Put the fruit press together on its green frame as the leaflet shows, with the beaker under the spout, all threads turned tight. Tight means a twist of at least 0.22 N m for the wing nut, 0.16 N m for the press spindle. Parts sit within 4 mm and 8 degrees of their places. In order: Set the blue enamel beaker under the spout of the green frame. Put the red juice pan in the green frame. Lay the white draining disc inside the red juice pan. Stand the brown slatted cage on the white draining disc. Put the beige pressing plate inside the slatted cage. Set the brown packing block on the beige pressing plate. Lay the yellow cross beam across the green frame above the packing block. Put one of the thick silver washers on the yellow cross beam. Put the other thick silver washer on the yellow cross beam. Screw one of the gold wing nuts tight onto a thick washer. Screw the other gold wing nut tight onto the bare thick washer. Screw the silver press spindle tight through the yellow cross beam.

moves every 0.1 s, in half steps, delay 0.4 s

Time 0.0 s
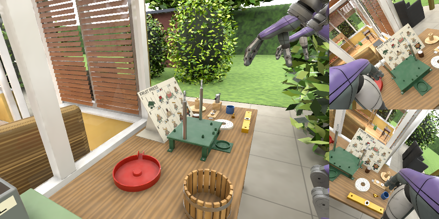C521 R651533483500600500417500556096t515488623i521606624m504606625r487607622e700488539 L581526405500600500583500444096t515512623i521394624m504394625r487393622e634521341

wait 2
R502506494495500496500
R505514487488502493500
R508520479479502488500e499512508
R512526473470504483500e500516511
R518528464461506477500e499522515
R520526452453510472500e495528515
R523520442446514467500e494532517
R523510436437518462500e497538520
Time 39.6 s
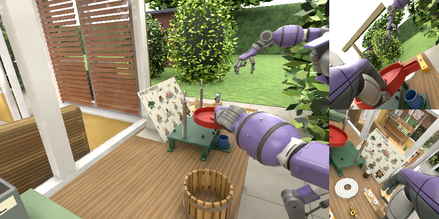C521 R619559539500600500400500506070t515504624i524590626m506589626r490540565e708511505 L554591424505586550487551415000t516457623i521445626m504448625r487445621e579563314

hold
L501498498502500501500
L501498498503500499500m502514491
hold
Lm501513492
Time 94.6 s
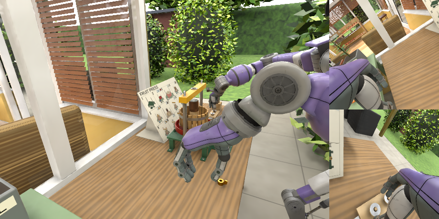C521 R575619546500600500497500600050t515514624i524579625m507579625r490540566e647544520 L515569328500600500592500460032t515477624i521430625m504430625r487429622e601533283

Rt500481500i495520500m499470471
Rt500478498i494520497m500471458
Ri494513497m502486466
Rt500492498m501495480
Rm500499492
hold
Rt500506501i500498500
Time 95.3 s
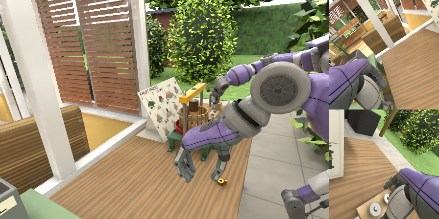C521 R575619546500600500497500600066t515492624i518602625m506545588r490540566e647544520 L515569328500600500592500460032t515477624i521430625m504430625r487429622e601533283

R500502500t500512501i500493501
R500504500t500516501i500488501
R500504500t500513501i500491500
R498504499t500513500i500494499
R499504497t500513500i500493499
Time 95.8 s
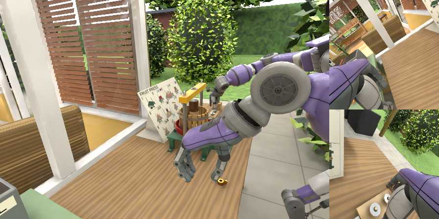C521 R575619546500600500497500600069t515489623i515604624m506544575r490540566e647544520 L515569328500600500592500460032t515477624i521430625m504430625r487429622e601533283

R501504498t500510500i500490500
R500506500t500503500i500489500
R500508500t500502500i500495500
R500518500i500495500
R500530500t500508499i500492499m500500499r500500499
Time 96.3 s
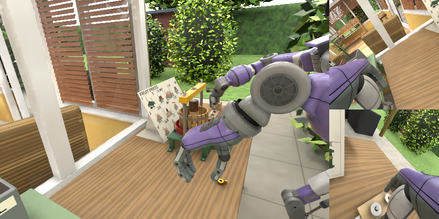C521 R574620545500600500497500600039t515512625i515588626m506544575r490540566e646544520 L515569328500600500592500460032t515477624i521430625m504430625r487429622e601533283

R500532500t500499500i500499500r499500500
R500528500t500499500i500501500r500500501
R502518501i500502500m500500501r500500501
hold
hold
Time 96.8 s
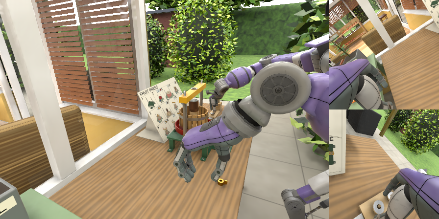C521 R574625545500600500497500600024t515520624i515574625m506543574r490540566e645547519 L515569328500600500592500460032t515477624i521430625m504430625r487429622e601533283

hold
Rt500505500i500496500
hold
Rt500505500i500496500
Rt500505500i500496500
Rt500504500i500496500
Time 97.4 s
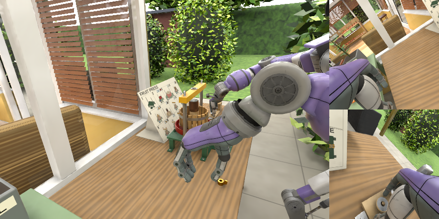C521 R575628545500600500497500600027t515517624i515576625m506543575r490540567e644548519 L515569328500600500592500460032t515477624i521430625m504430625r487429622e601533283

Rt500504500i500496500
Rt500504500i500496500
Rt500504500i500496500
Rt500501500i500499500
Rt500504499i500495499m500500499r500500499
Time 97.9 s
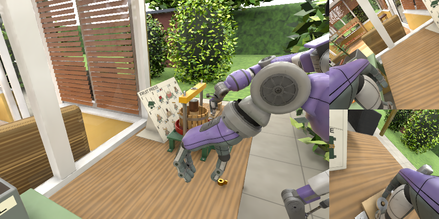C521 R575628545500600500497500600016t515525624i516570625m506543575r490540567e644548519 L515569328500600500592500460032t515477624i521430625m504430625r487429622e601533283

Rt501508498i501492498m500500497r500500497
hold
R500496500t500509498i501491498m500500497r500500497
R498486499m500500497r500500497
R498474499m500500497r500500497
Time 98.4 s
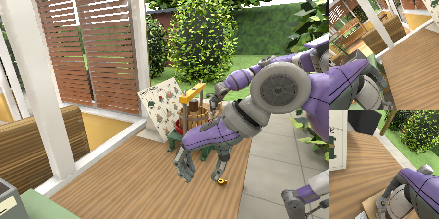C521 R575628545500600500497500600013t515527625i515568625m506543574r490540566e644548519 L515569328500600500592500460032t515477624i521430625m504430625r487429622e601533283

R501466498m500500497r500500497
R502454494
R502434488500496500500m500500497r500501497
R502420477500490500500
R504414461500486500500m500500497r500501498
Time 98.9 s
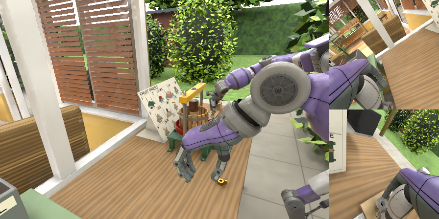C521 R575624545500600500497500600012t515528624i516567625m506544569r490540561e645547519 L515569328500600500592500460032t515477624i521430625m504430625r487429622e601533283

R506418443500482500500e527468508
R505428427501480498500m500501498r500501499e521474506
R501438417499480497500e508484503
R494450411498480499500e494492500
R486456405498478499500m500501499r500501499e477492498
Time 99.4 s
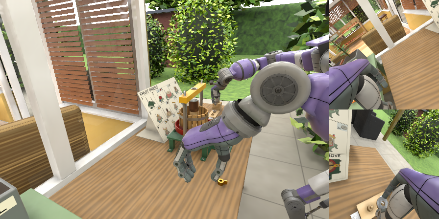C521 R575604538499600500488500599012t515528624i515567625m506544565r490541557e652540522 L515569328500600500592500460032t515477624i521430625m504430625r487429622e601533283

R480462403498478499500
R476464402500478500500
R474468403501478498500
R471468404499478497500
R470468402498476499500e433492480
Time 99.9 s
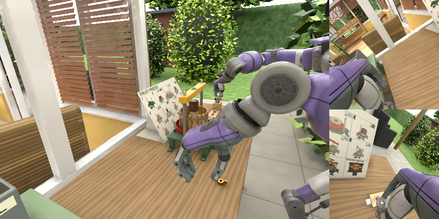C521 R574589515499600500469500595013t515528624i515567625m506545563r490543556e652536522 L515569328500600500592500460032t515477624i521430625m504430625r487429622e601533283

R469470404498478499500e432490477
R467472403500478500500e427492471
R465472404500478500500e427492467
R463470408500478500500e429474461
R462470407498478499500e431450456
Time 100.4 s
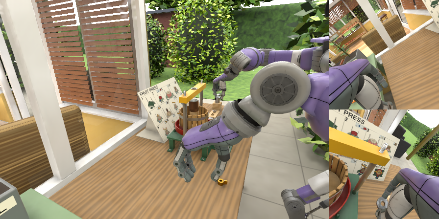C521 R567580488500600500449500586013t515528624i515567625m506545563r490543556e637535519 L515569328500600500592500460032t515477624i521430625m504430625r487429622e601533283

R458466410498478499500e435448451
R452464414500478500500e438470448
R445460418500476500500e440476442
R439458427499478502500e450478445
R430454440497478501500e459474449
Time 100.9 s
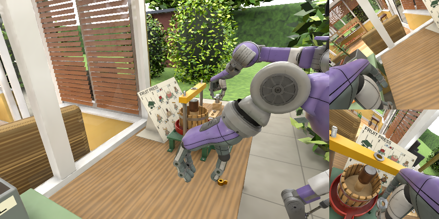C521 R557572462500600500433500574013t515528624i515567625m506545563r490543556e616529508 L515569328500600500592500460032t515477624i521430625m504430625r487429622e601533283

R421452458497480501500
R417452482499480502500
R413452500499482502500
R417464510499488502500
R430480511499492502500
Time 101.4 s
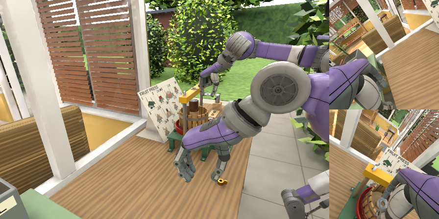C521 R538559441501600500418501557013t515528624i515567625m506545563r490543556e600519490 L515569328500600500592500460032t515477624i521430625m504430625r487429622e601533283

R450502507
R470516506
R485514505
hold
hold
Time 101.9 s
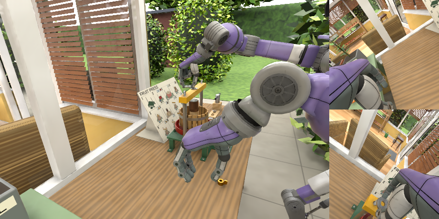C521 R519551442501600500412501548013t515528624i515567625m506545563r490543556e595517483 L515569328500600500592500460032t515477624i521430625m504430625r487429622e601533283

hold
hold
R502506501502500501500
R504512501
R504512501
R502510501
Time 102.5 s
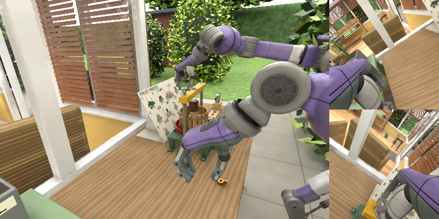C521 R516553442500600500412500548013t515528624i515567625m506545563r490543556e594518481 L515569328500600500592500460032t515477624i521430625m504430625r487429622e601533283

R500510500
R500510500
R500512500
R500514500
R500514500
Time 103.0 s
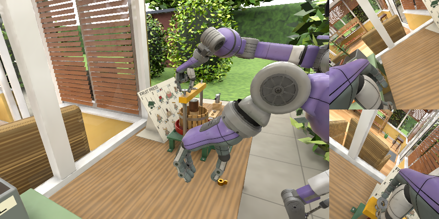C521 R517556442499600500412499548013t515528624i515567625m506545563r490543556e594520482 L515569328500600500592500460032t515477624i521430625m504430625r487429622e601533283

R500512500
hold
hold
hold
Lt500504501i500495501m500504498r500501500
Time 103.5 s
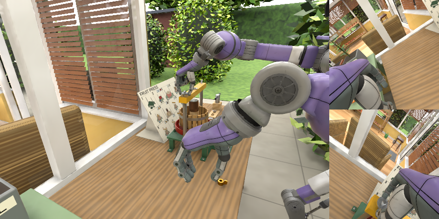C521 R517559442500600500412499548013t515528624i515567625m506545563r490543556e594522482 L515569328500600500592500460032t515477624i521430625m504430625r487429622e601533283

Lt500514502i498483502m501517487r501513493
Lt500526501i496473500m502526467r502528475
Lt500529498i495472497m502519462r502527459
Lt500521497m501508470r502515457
Lm501501482r501504475
Lm500501491r500500487
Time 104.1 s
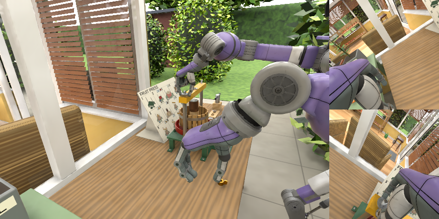C521 R517560442499600501412499548013t515528624i515567625m506545563r490543556e594522482 L515569328500600500592500460041t515486626i520418627m504442616r488438617e601533283

Lm500500495
Rt500507499i501494499 L501502503t500494501i500502501r500499496
Rt500502500i500498500 L508514518500504500500t500488501i499507501
R499500502t500499500i500501500 L518528532500510500500t500485501i500511501
R499498502t500499500i500501500 L521536542500520500500t500488500i500511500
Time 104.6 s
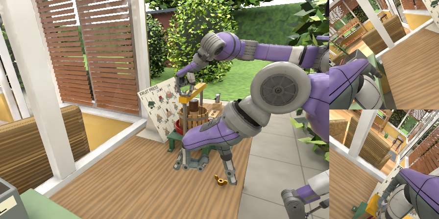C521 R517560442499600501412499548013t515528624i515567625m506545563r490543556e594522482 L515569328500600500592500460071t515512623i515395624m506457576r490460568e601533283

R500496500t500498500i500502500 L522538544500530500500t500488500i500507499
R500486500t500498500i500502500 L523540547500536500500t500487500i500509500
R502476501t500494500i500505500m500499502r500499502 L522536544500538500500t500493500i500512500
R509466503t500492500i500507500m500499505r500499505 L522534544500538500500t500495500i500512500
R519462511i500505500m500500506r500497506 L521536542501536498500i500504500e486508510
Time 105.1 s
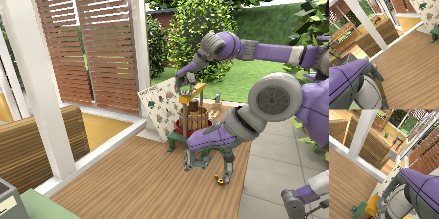C521 R517560442500600501412499548016t515526625i515569626m506545563r490543556e594522482 L519575335500600500587500450048t515495624i515409626m506456574r490459566e602534283

R542472524503500499500m500500506r500498506 L521534542501536498500t500498500i500503500e486506510
R565490537503502497500m500500505r500499505 L520532539502536501500t500502500
R581504547506506496500m500499505 L521534542500538500500t500497499i500507499m500500499
R588514549508510495500r500500502 L521534542500538500500t500498500i500501500m500501500
R587520553509510493500 L520534539500536500500t500496500i500504500
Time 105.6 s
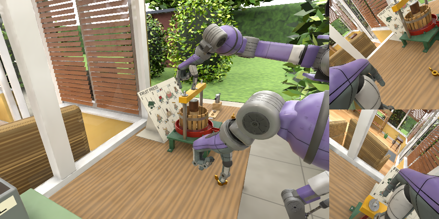C521 R520552444499600501412499548027t515518625i515576626m506545568r490541561e595519484 L525585347500600500564500423031t515485624i515421626m506456574r490459566e599537285

R584522561510510491500e550502550 L520534539500536500500t500500501i500498500m500500501
R578522567510510491500e554502550 L522534540500536500500
R571522573510512491500e559494547 L521534542500536500500t500501500
R566522582510512491500e566488546 L521536542500538500500
R558522587510512491500 L521536542500538500500
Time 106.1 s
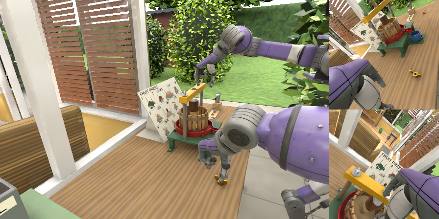C521 R543554458503600507415499553027t515517625i515576626m506544574r490540566e607519499 L530595358500600500533500406025t515482624i515426625m506457574r490459566e594542289

R550524591510512489500 L522536540501536498500
R542522594512510490500 L521534542500536500500
R536524594510510491500 L521536542500536500500
R533526595510512491500e556512522 L522536544500536500500
R529528596510512491500e553510519 L523536547500536500500e474520542
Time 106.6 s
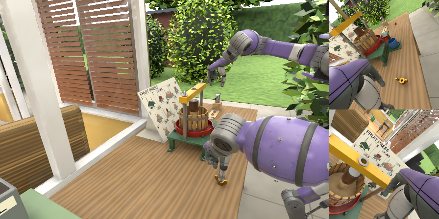C521 R561560480512598516422500562027t515517625i515576626m506544574r490540566e623519512 L536604370500600500498500400028t515483624i515424625m506457575r490459566e587548296

R524530596510510491500e548514515 L523538547500534500500e475518544
R522536597510510491500 L521534542500524500500
R519540594510512491500 L517530534500512500500
R514544595510512491500 L510518519
R510548595510510491500 L504506506
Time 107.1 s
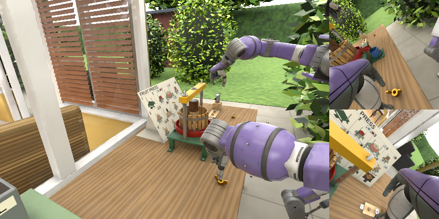C521 R571568509524594524429500571027t515517625i515576626m506544574r490540566e642524520 L543615383500600500461500408028t515483624i515424625m506457575r490459566e579556309

R507554592510510491500
R503560586510510491500
R500572577507510492500
R499584566507510492500
R500592551507510492500
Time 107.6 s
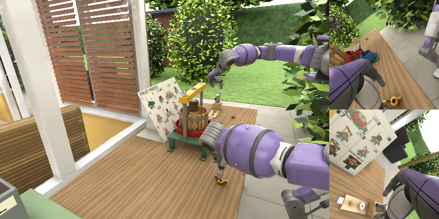C521 R575579533534590528436500577027t515517625i515576626m506544574r490540566e647528522 L545619388500600500457500410028t515483624i515424625m506457575r490459566e577558312

R499596538507508492500e458530487
R499600527507506494500e457532484
R496594516505506498500e457536482
R498578506503504499500
R497552501
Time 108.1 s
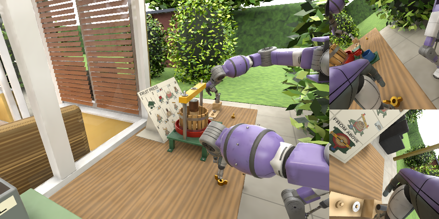C521 R576601551545584529444501583027t515517625i515576626m506544574r490540566e642535520 L545619388500600500457500410028t515483624i515424625m506457575r490459566e577558312

R498526499
R501508498
hold
hold
hold
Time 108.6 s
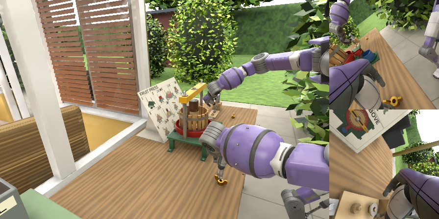C521 R576621555549582530448500585027t515517625i515576626m506544574r490540566e632543516 L545619388500600500457500410028t515483624i515424625m506457575r490459566e577558312

hold
R505512504501500498500
R514522509
R516526510
R516524510
R512522509
R511516506
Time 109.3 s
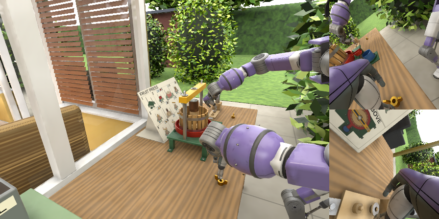C521 R576622555549582530447500585027t515517625i515576626m506544574r490540566e632544516 L545619388500600500457500410028t515483624i515424625m506457575r490459566e577558312

R505508504
hold
hold
hold
Rt500506500i500494500
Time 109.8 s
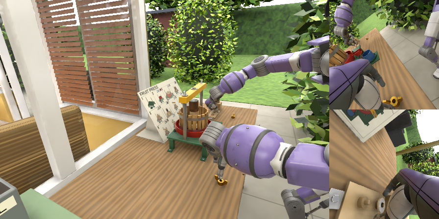C521 R580628557549582530447500585027t515517625i515576626m506544574r490540566e633547516 L545619388500600500457500410028t515483624i515424625m506457575r490459566e577558312

hold
Rt500506500i500494500
Rt500505500i500494500
Rt500505500i500494500
Rt500505500i500494500
Rt500503499i500497499
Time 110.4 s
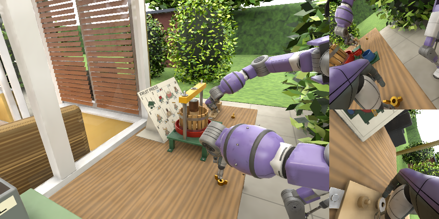C521 R580628557549582530447500585020t515522625i515571626m506544574r490540566e633547516 L545619388500600500457500410028t515483624i515424625m506457575r490459566e577558312

Rt501507498i501493498m500500499r500500499
Rt501510497i501491497m500500497r500500497
hold
R500494500i501491498m500500497r500500497
R500484500m500500497r500500497
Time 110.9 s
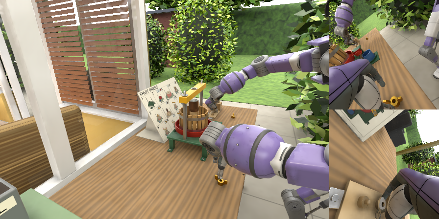C521 R580628557549582530447500585014t515526625i515566626m506544574r490540566e633547516 L545619388500600500457500410028t515483624i515424625m506457575r490459566e577558312

R498476493m500500497
R494476481m500500497r500501497
R486472463500496500500
R479464441500490500500m500500497r500501497e497480503
R474454426500484500500
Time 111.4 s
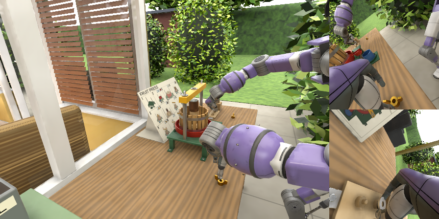C521 R580626557549582530447500585013t515527624i515566626m506544569r490540561e634546516 L545619388500600500457500410028t515483624i515424625m506457575r490459566e577558312

R474444420500480500500m500500497r500501498
R476434425500478500500
R479422430499476497500
R481414436499476497500m500501499r500501499
R483410443500476500500e509464505
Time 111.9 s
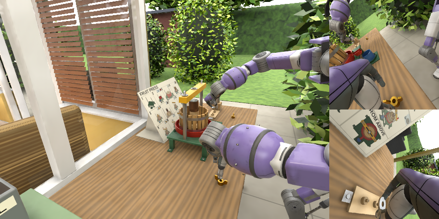C521 R574614541545582536438499579013t515527624i515566626m507544565r490542557e635541518 L545619388500600500457500410028t515483624i515424625m506457575r490459566e577558312

R486410450500476500500e511460506
R487406453498474499500
R486404452499474497500
R483406453501476498500
R475412451500476500500
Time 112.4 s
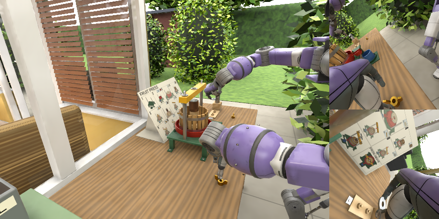C521 R570593526536582545423499564013t515527624i515566626m507545563r490543556e637534519 L545619388500600500457500410028t515483624i515424625m506457575r490459566e577558312

R468412448500476500500
R460424445498476499500e468462484
R447432440498476499500
R440446442500480500500
R436460442500482500500 L500502500
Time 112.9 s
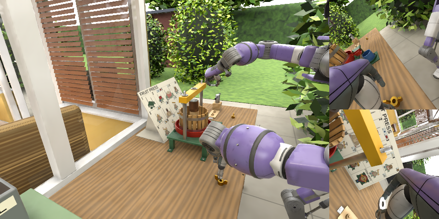C521 R564568513525582552410500543013t515527624i515566626m507545563r490543556e638526519 L545619388500600500457500410028t515483624i515424625m506457575r490459566e577559312

R444480454500486500500
R460500468
R475508480
R490506492
hold
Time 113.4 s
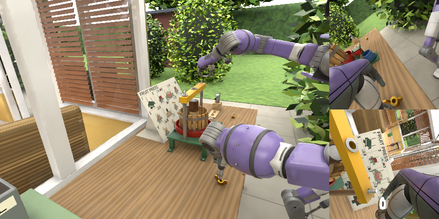C521 R549553497515582556403500525013t515527624i515566626m507545563r490543556e625517512 L545620388500600500457500410028t515483624i515424625m506457575r490459566e577558312

R502500501499498502500
hold
hold
R499506502 L498518499
R501512503499500502500 L499536497
